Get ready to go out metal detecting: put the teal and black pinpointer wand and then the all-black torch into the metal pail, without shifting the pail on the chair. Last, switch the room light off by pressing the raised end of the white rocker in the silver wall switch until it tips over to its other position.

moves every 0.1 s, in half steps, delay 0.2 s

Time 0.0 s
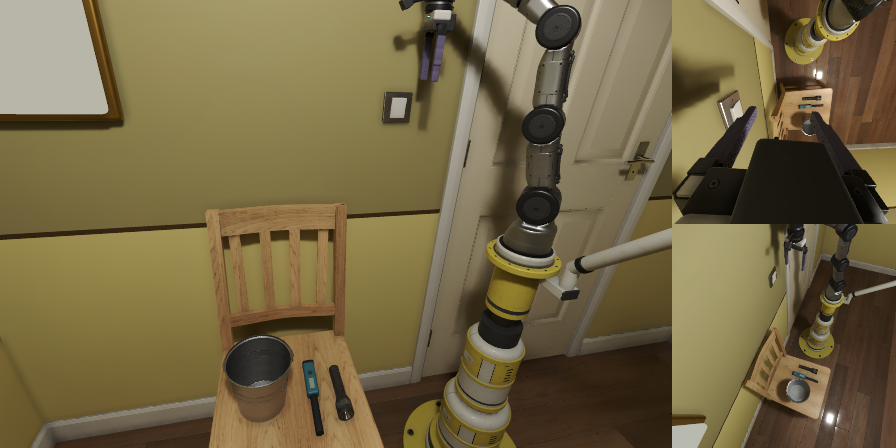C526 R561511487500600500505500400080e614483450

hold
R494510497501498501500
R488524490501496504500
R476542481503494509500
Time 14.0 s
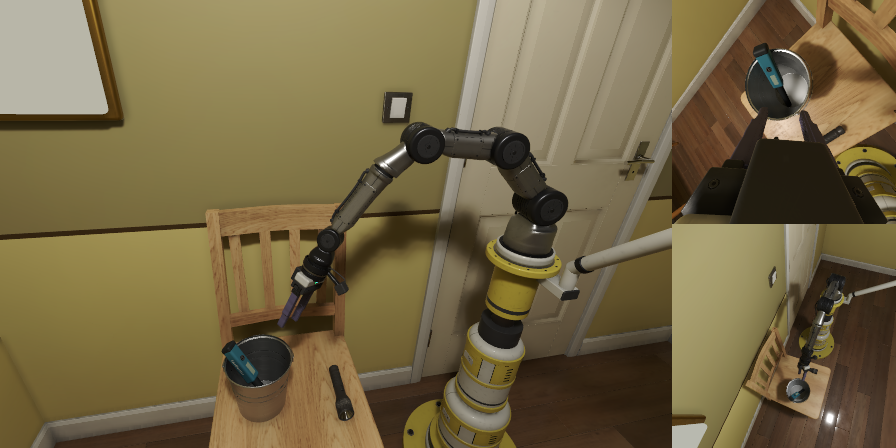C526 R477651419460590486551535578046e548539433

R590520531467526465500
R584536528468526464504
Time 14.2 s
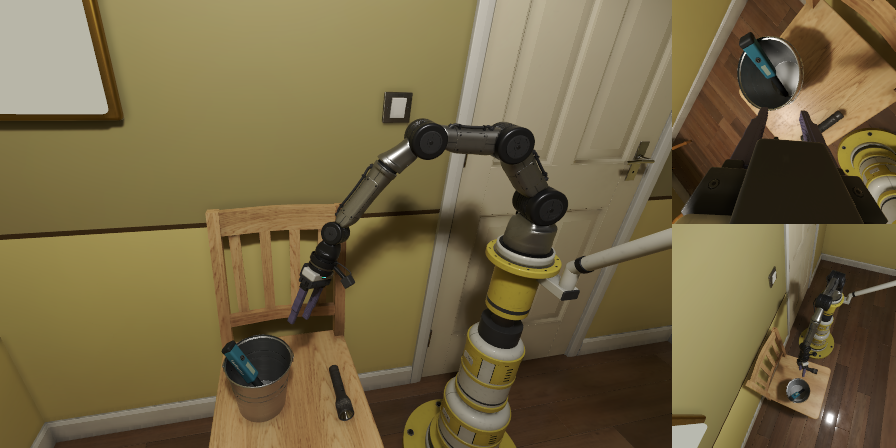C526 R487652423469592478563538568047e552537439

R574556523470526462500
R562574519473526460500
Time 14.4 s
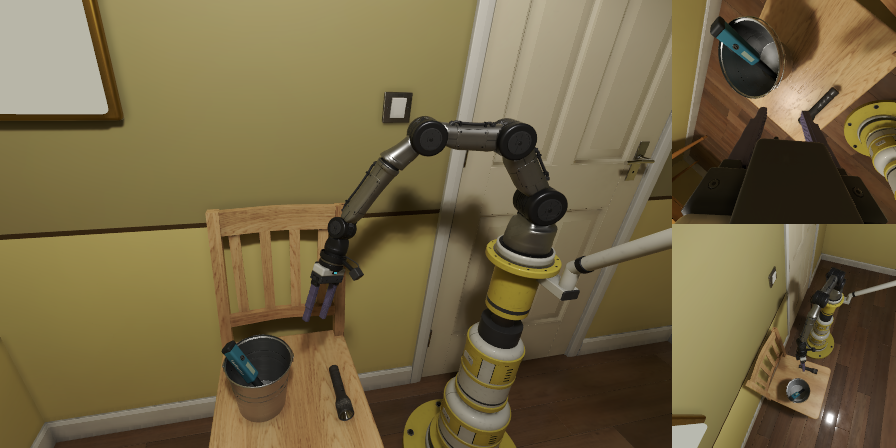C526 R497655426479593469575536556051e553538444

R544588511476526460500
R530596505477524461500
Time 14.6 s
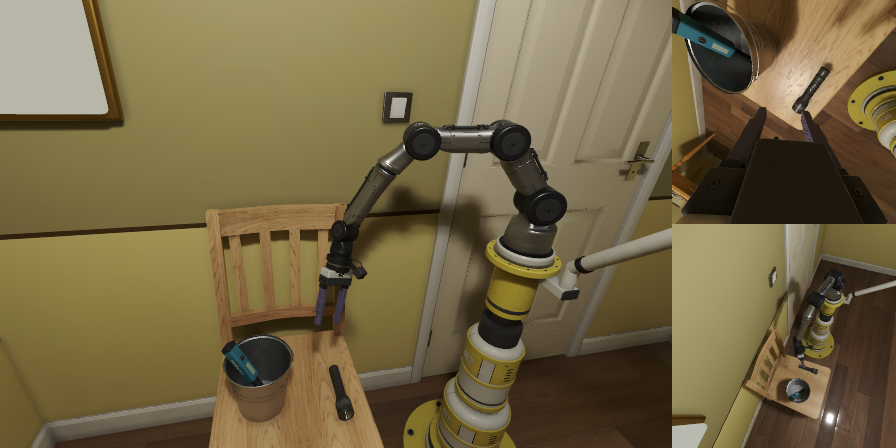C526 R502661428486592462582532547051e552541447

R518600502480522464500
R510598499484518468500
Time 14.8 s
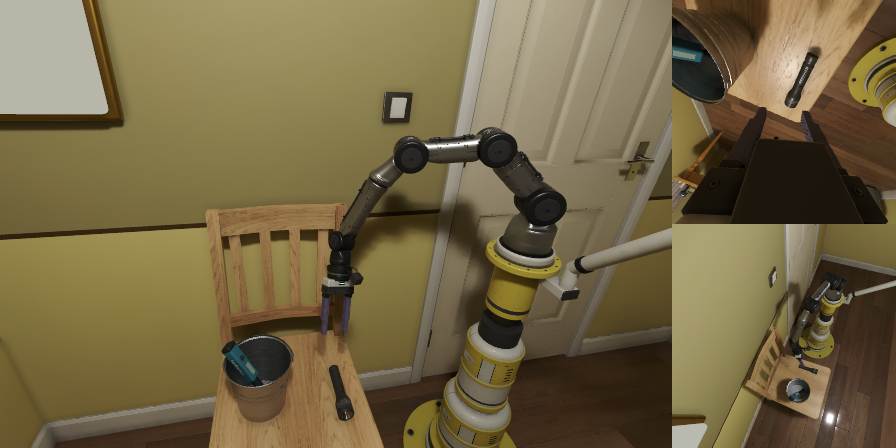C526 R507671429496589455591522536051e547550451

R504594496488514473500
R501586499491512479500
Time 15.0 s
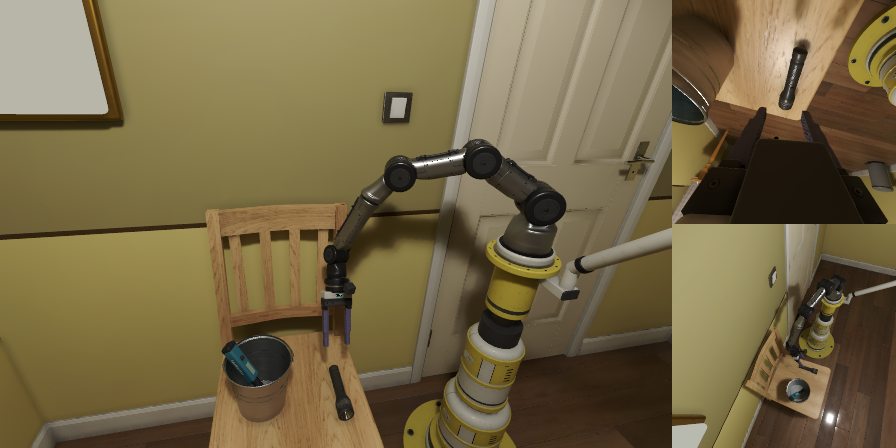C526 R508682429505585448595512528051e543563455

R503566500495508489500
R503542500
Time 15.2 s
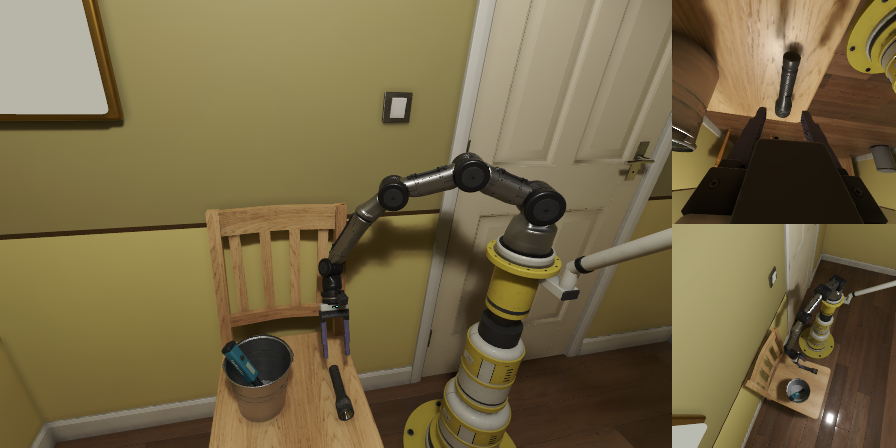C526 R509694429511582443598501522051e541582457

R500520500
R497506500500500500500
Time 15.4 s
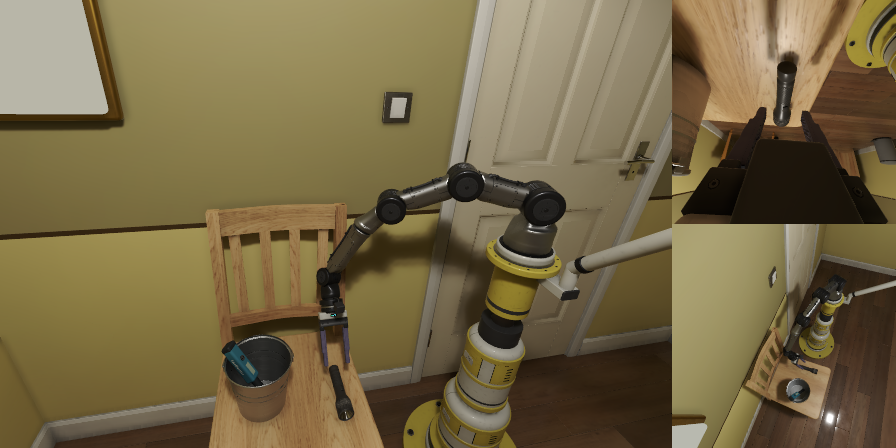C526 R509699429512581442598500521051e541586458

hold
hold
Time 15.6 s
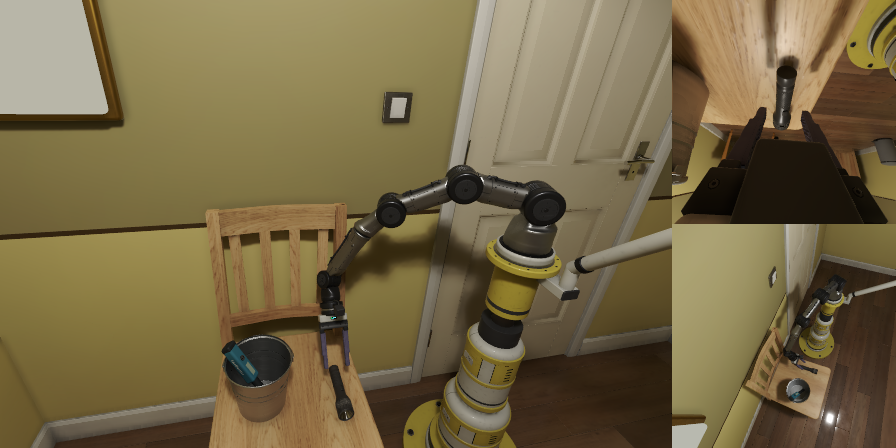C526 R509700429512581442598500520051e541589458

R500512500
R500528500
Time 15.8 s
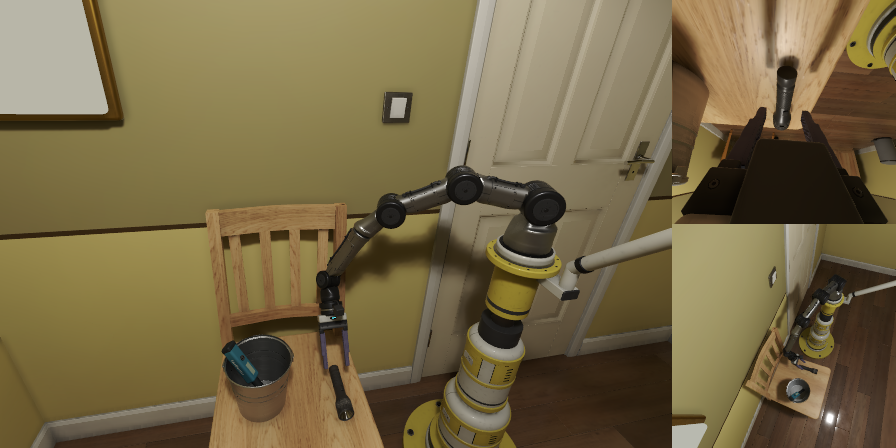C526 R509700429512581442598500521051e541589458

R501542499
R500548500500500500494
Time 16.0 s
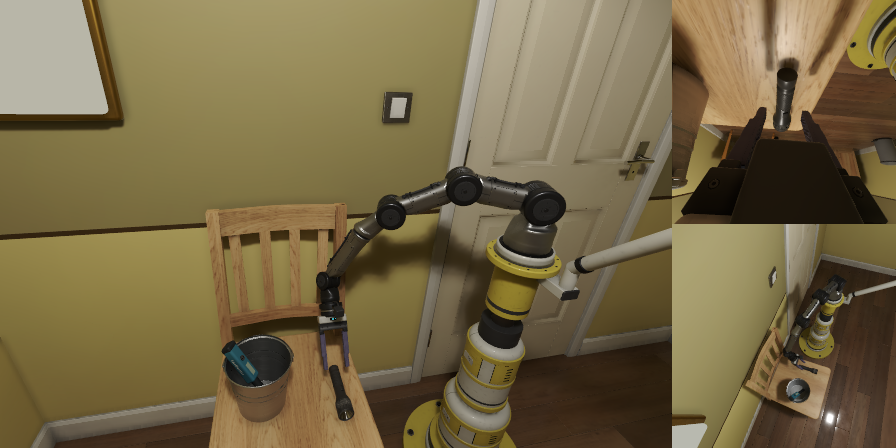C526 R509703429512581442598500521051e541592457

R500544500
R500534500501500501493
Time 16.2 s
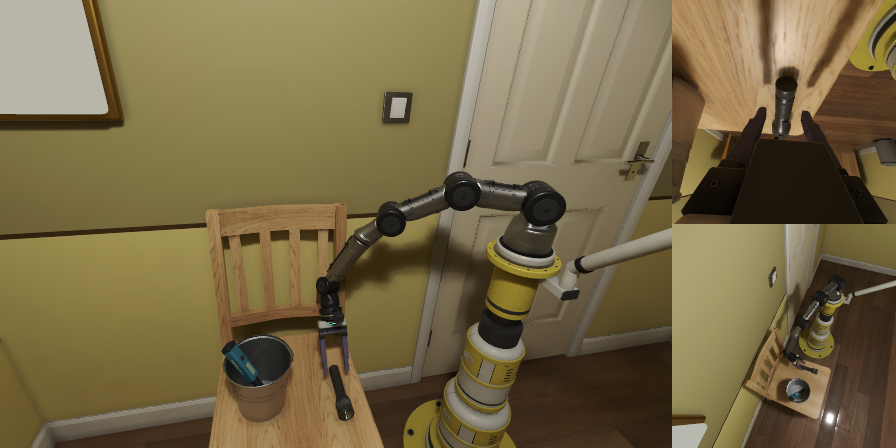C526 R509709428513581442598499521050e542598457

R499522499
R497512500
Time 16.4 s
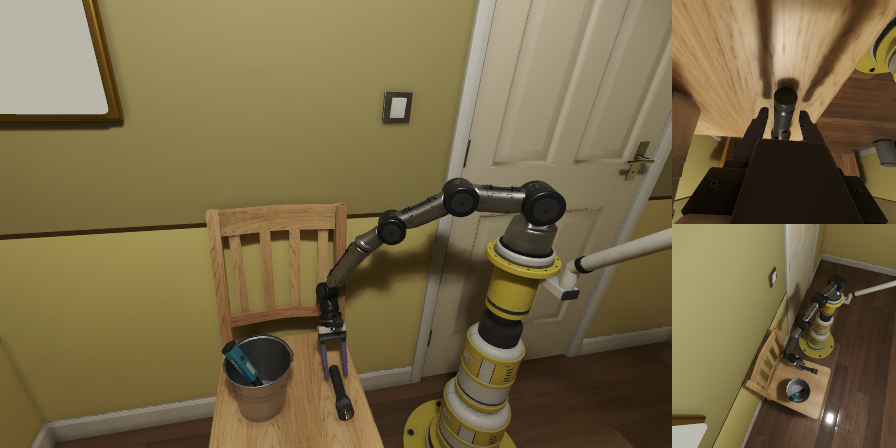C526 R509712428513581442598499521043e543601457

hold
hold
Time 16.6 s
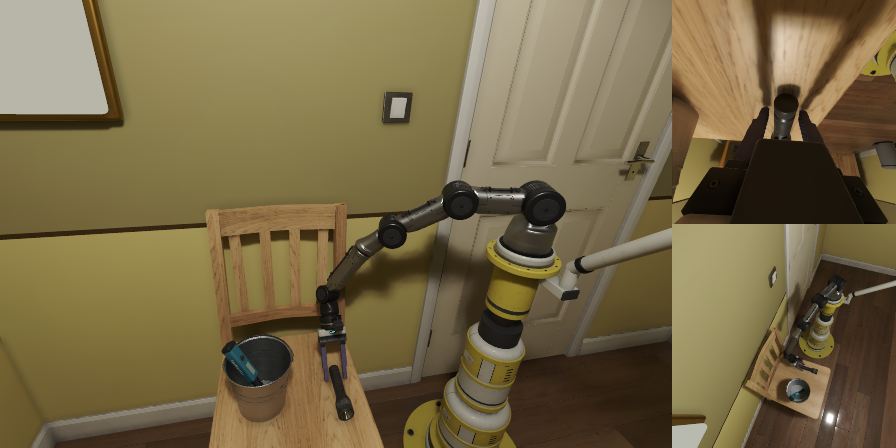C526 R509714428512581443598500521043e543604457

R500500500500500500460
R501500499500500500460
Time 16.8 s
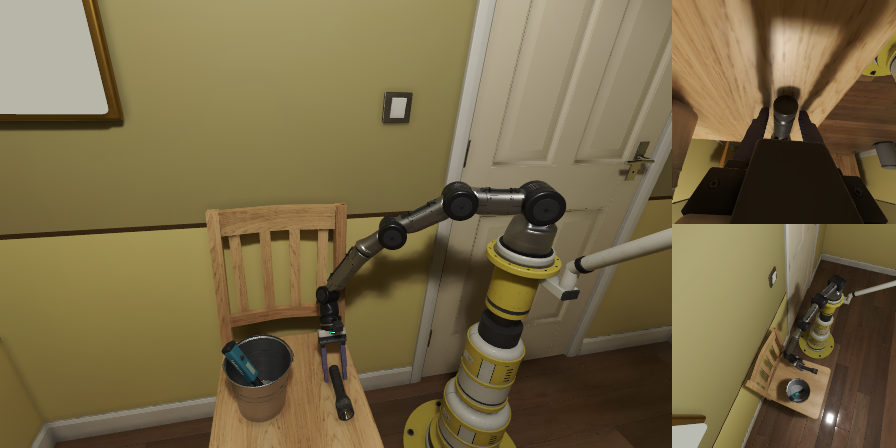C526 R509714428512581443598500521043e543604457

R500500500500500500470
hold
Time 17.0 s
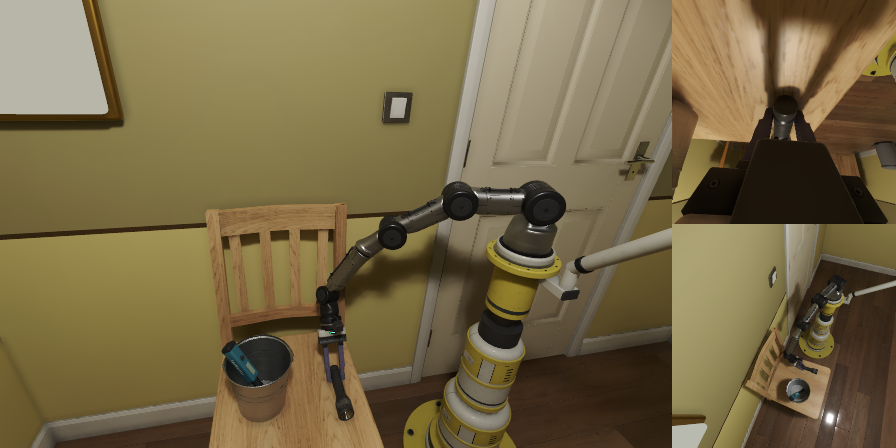C526 R509714428512581443598500521029e543604457

R500500500
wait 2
R500492500
R500478500
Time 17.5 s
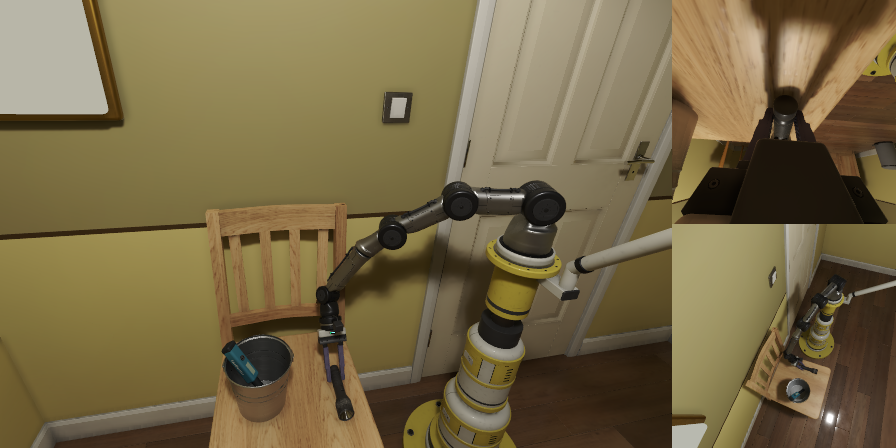C526 R509714428512581443598500521029e543604457

R499454499
R500432500499500501500
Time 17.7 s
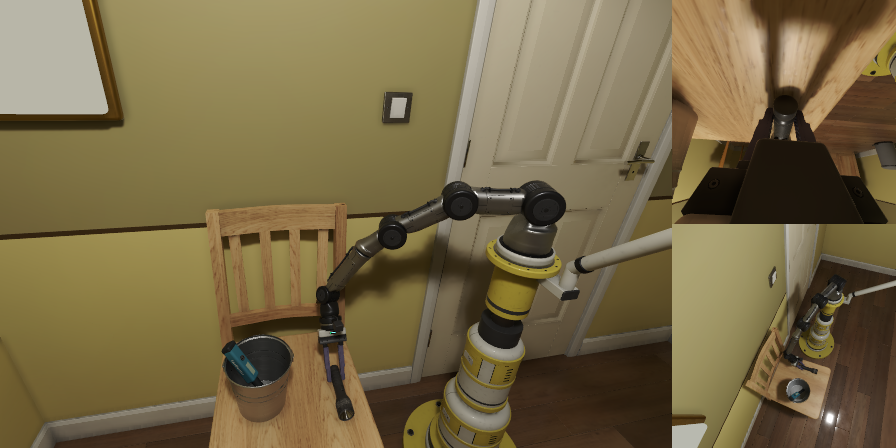C526 R509714428512581443598500521029e543604457

R497414500500498508500
R497404500505496517500
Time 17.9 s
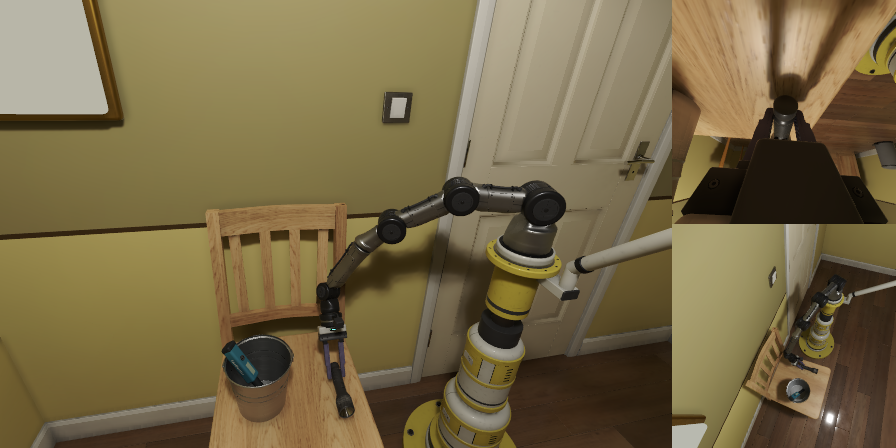C526 R509709428512581443598500521029e542598457

R496406498509496530500
R496414498510494540500e519378491
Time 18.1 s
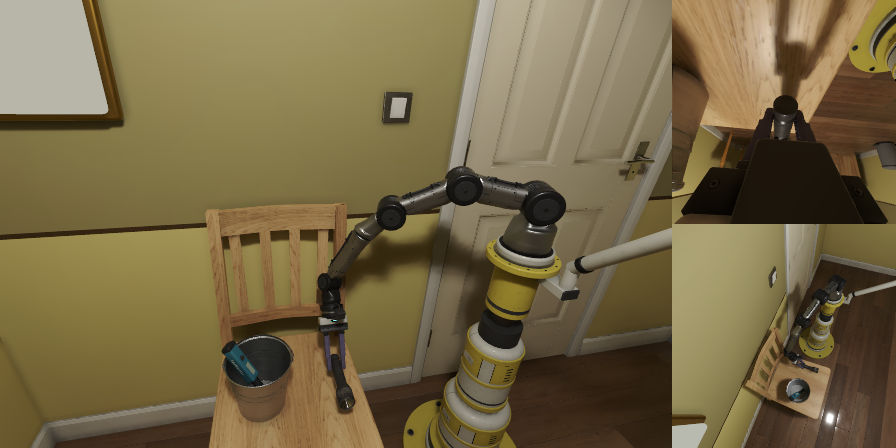C526 R508700428509582444598503521029e541587457

R496422501512494544500
R496428501513494546500
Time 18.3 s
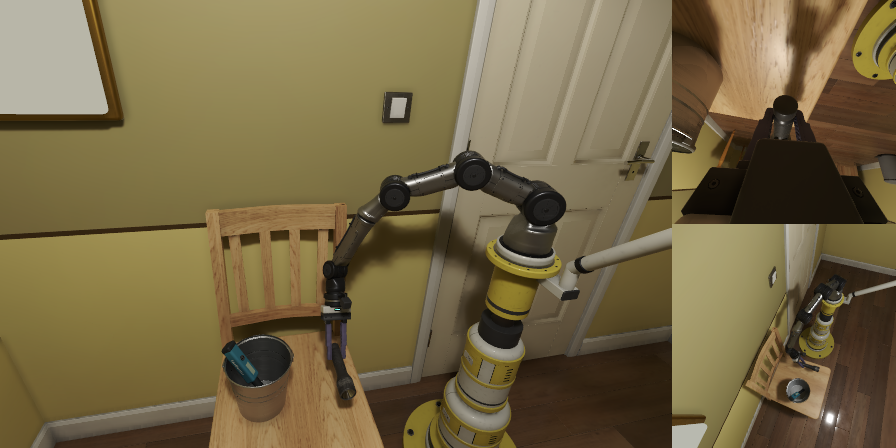C526 R508690428500585447597513522029e543573456

R496432498516492546500
R493430498520492544500
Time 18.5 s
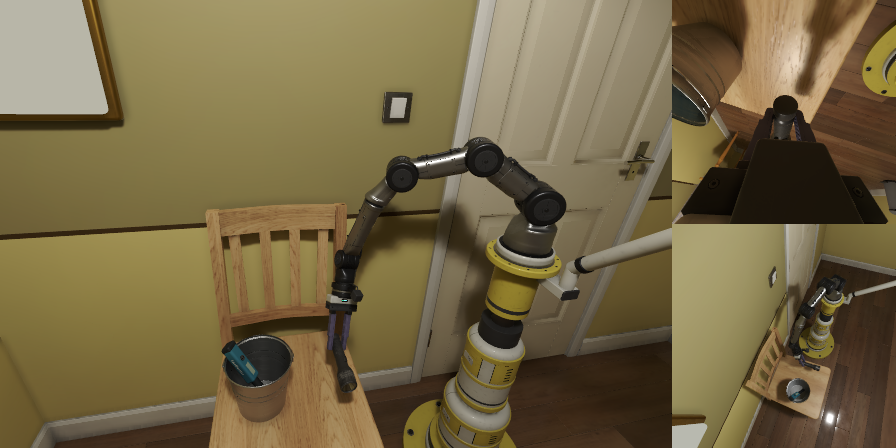C526 R508679428483586453591532526029e549556453

R487428498523492542500e577450468
R483428497527490540500e579458467
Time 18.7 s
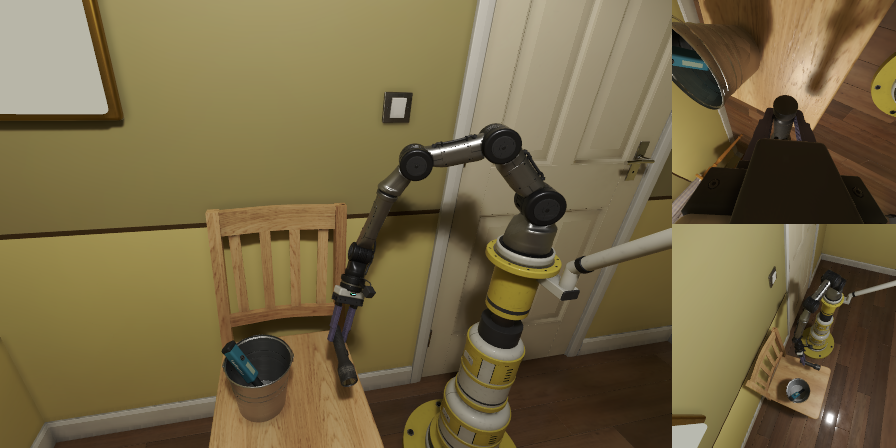C526 R507674428473586457586542530029e553553452

R479428495532488536500
R468424492537486528500
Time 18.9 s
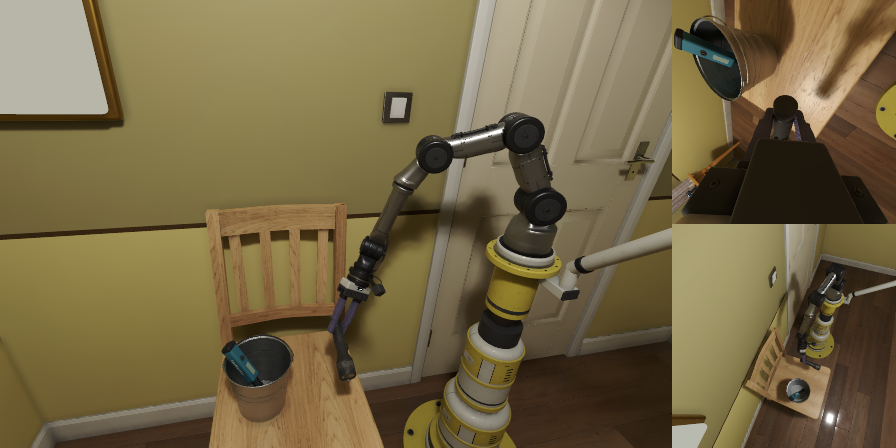C526 R506666428460584464577552537029e562547448

R455422488545486521500
R442430486549484514500
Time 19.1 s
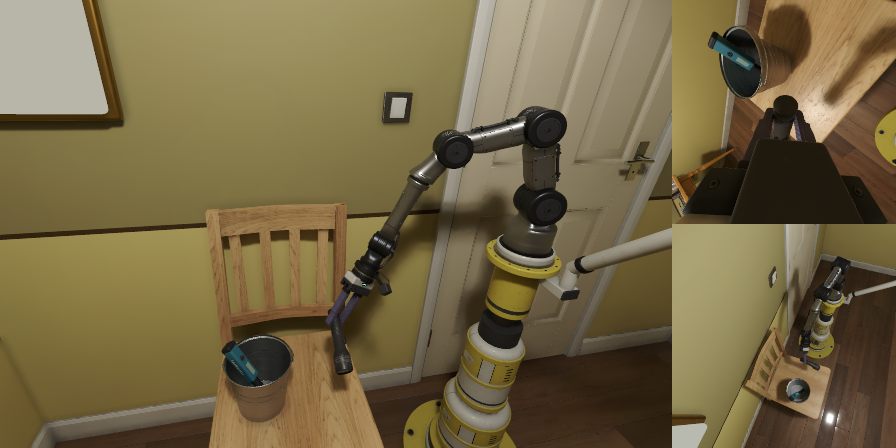C526 R503656428448582475565557550029e575542442

R434442486549484508500
R424454484549484506500
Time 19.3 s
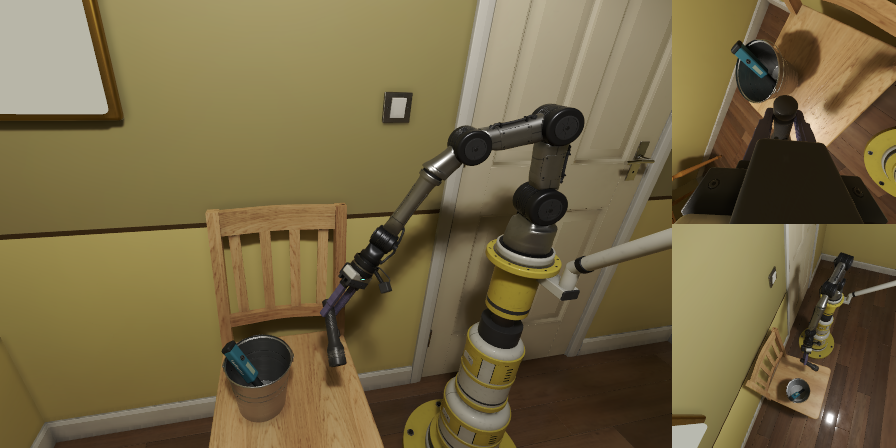C526 R499650427444581484560553560029e578540439

R421466481549486506500
R417476479546486514500e473542457
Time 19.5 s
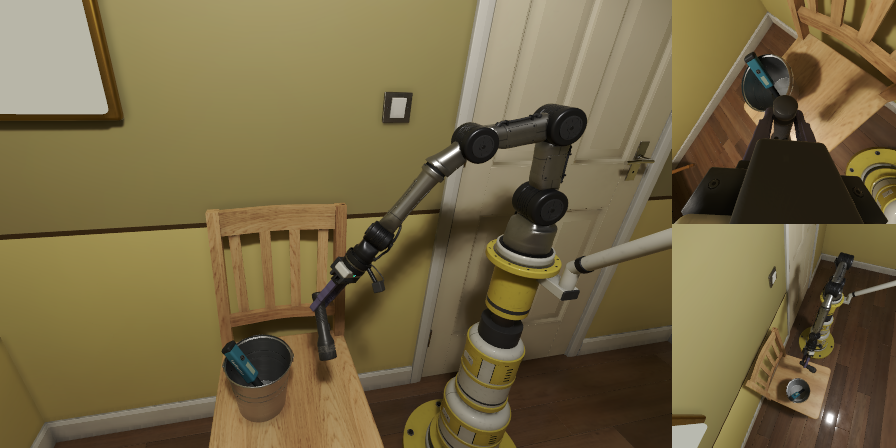C526 R492643425442582497554541573029e576538435

R416482481543486522500e485572464
R414490482542486524500
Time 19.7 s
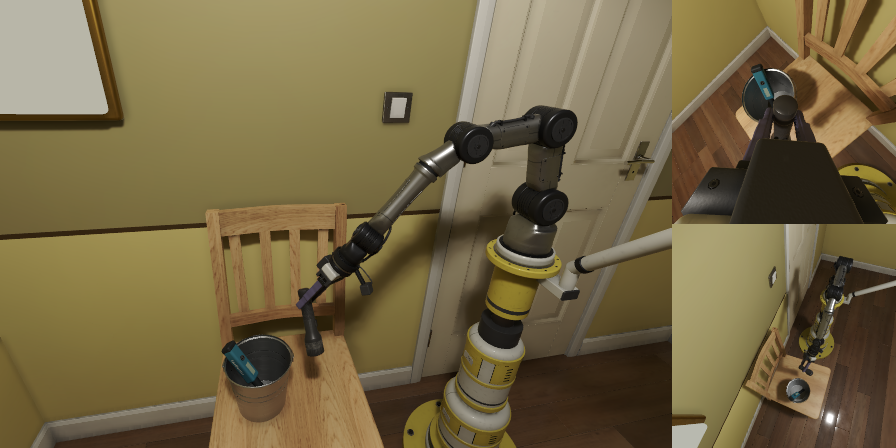C526 R481639423440579512548524584029e569541427

R416494484536488521500
R432496487525492515500
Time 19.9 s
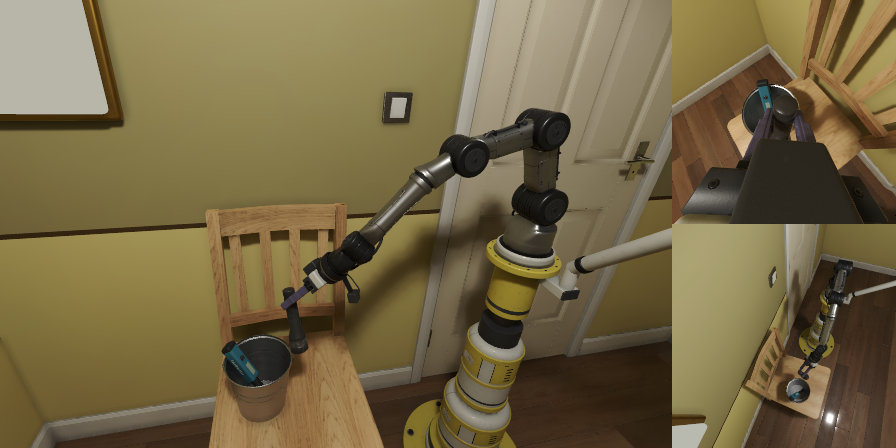C526 R474638421434573519543515589029e569545425

R456496492514494509500
R480498497507496504500
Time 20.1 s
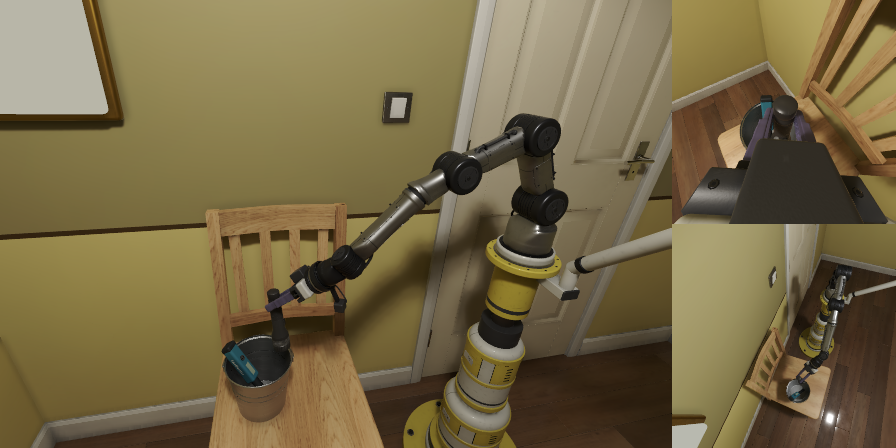C526 R463637419427563527538503593029e563555420

R494500500
hold
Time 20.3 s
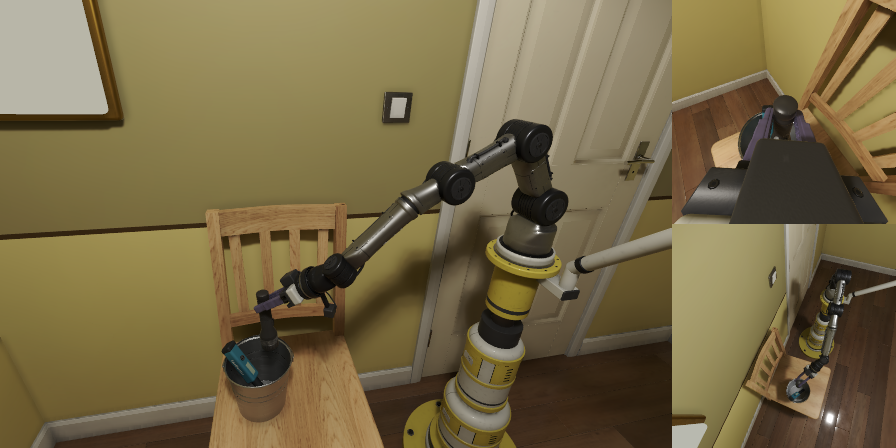C526 R459637418425560529536500593029e562557420

hold
R501510501
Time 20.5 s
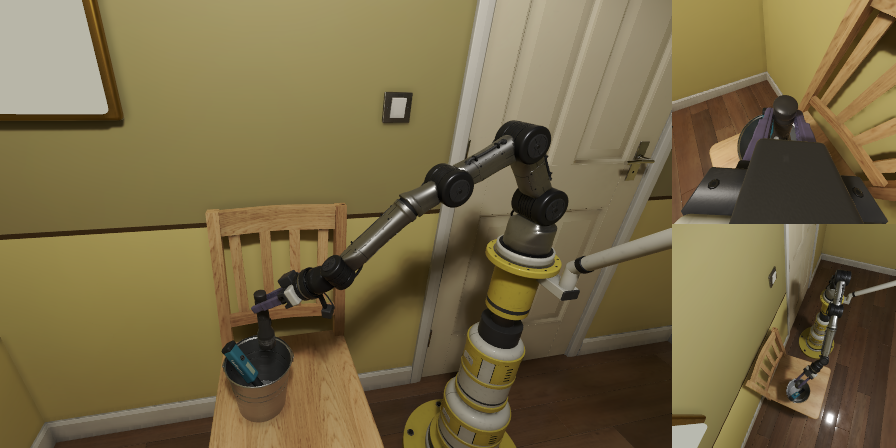C526 R458637418425559529536500593029e562557420

R501524504
R501546504
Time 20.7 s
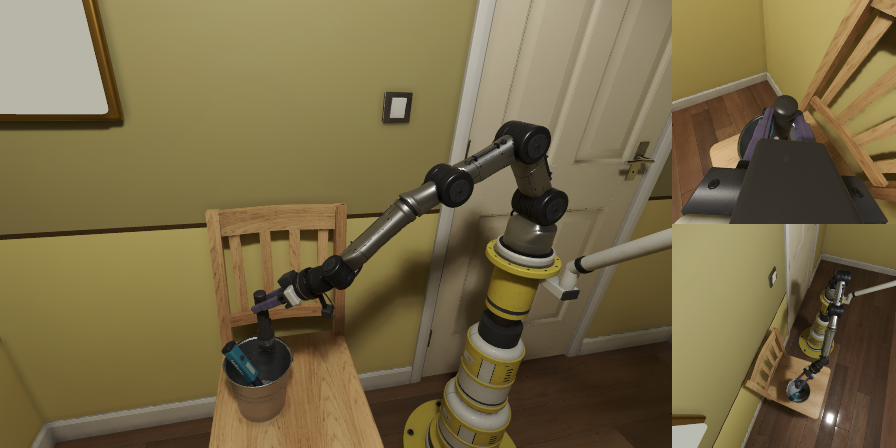C526 R458637418425559529536500593029e562557420

R501562504
R501574507501500501500
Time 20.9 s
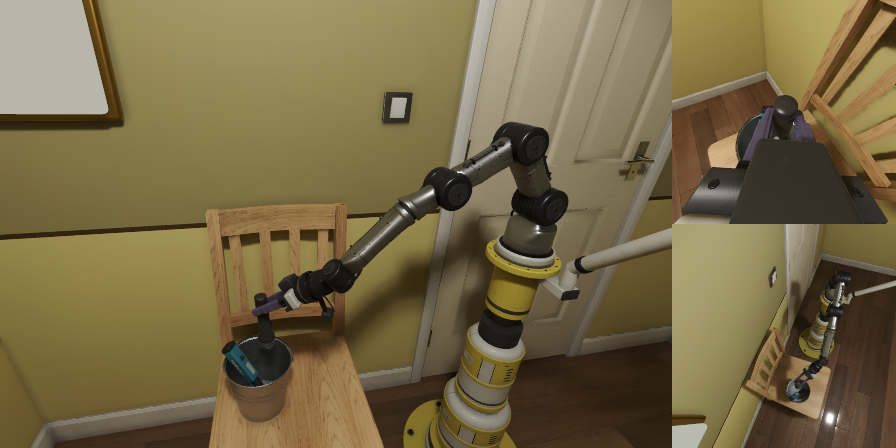C526 R459643419425559529536500593029e561561420

R501578507
R503582506
